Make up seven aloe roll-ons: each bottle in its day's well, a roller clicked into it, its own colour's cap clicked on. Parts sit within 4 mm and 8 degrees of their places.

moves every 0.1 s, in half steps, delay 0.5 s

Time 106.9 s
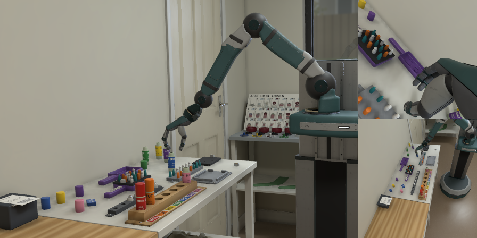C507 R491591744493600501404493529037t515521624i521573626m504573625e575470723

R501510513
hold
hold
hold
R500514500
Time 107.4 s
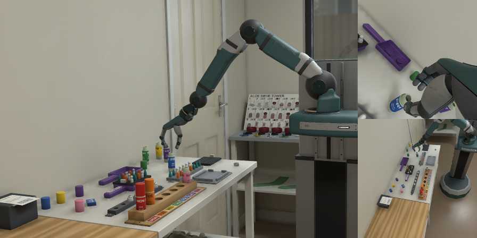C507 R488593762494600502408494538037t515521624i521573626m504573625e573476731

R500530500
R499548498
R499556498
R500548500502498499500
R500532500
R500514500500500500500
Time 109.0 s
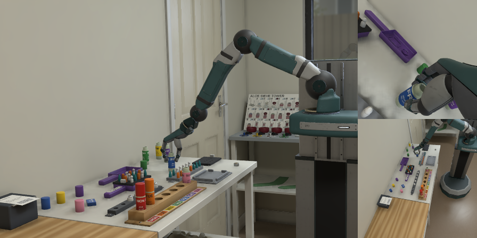C507 R488607763494600503408493538027t515526625i521568626m504569625e567485734

R500466500t503527490m500492497
R500438500t504527490i499480493m501491497
R501418497
R502420478500496500500
R502436452500492500500
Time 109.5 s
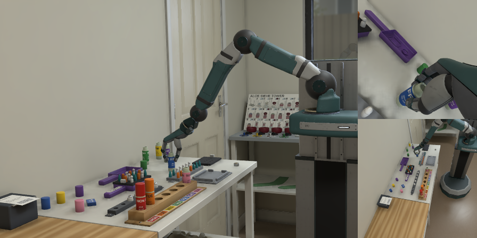C507 R487607763494600503408493538022t515529624i521567625m504566625e567485734

R502462419499486498500
R503484395499482498500
R502496384500480500500
R503498380500480500500
R503500380500478500500
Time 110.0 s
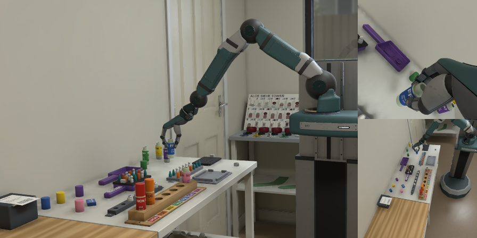C507 R488592762493600503407493537022t515530624i521567625m504566625e573475731

R502500378500478500500
R502500378498478501500
R503500376497478499500
R504500377499476498500
R502498378500476500500
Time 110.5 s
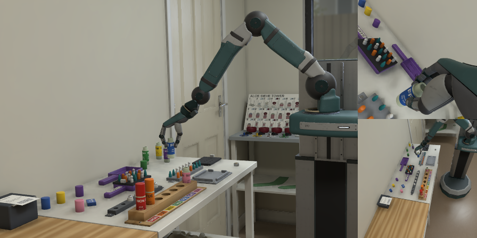C507 R488587734493600502402493521022t515530624i521567625m504566625e576469720

R502498378500476500500
R504498377498478501500
R504500377498478501500
R504500377500478500500
R505502381500478500500
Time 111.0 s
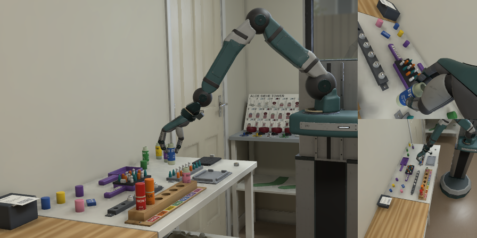C507 R489587704494600500400494500022t515530624i521567625m504566625e576467708

R504508388500480500500
R504524410500484500500
R503538438500490500500
R502538469
R502528488498498501500
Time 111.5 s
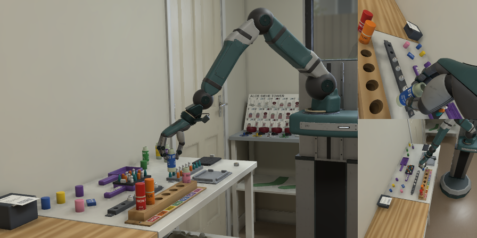C507 R490587676493600499402493482022t515530624i521567625m504566625e576468696

R501514497
hold
hold
R502500499
hold
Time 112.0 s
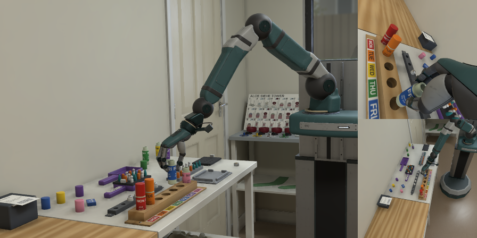C507 R490594657494600498405494470022t515530624i521567625m504566625e572474687

hold
R503512501
R504524500
R504538498
R502540499
R500536500502500499500
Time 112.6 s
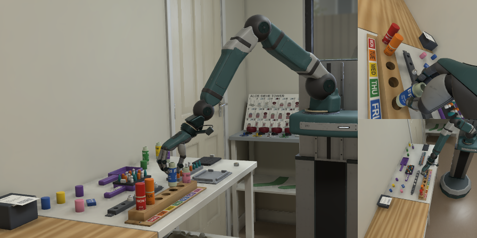C507 R490595657493600498405493470022t515530624i521567625m504566625e571475687

R498522501
R500512500
R502504499500500500500
R502500499
hold
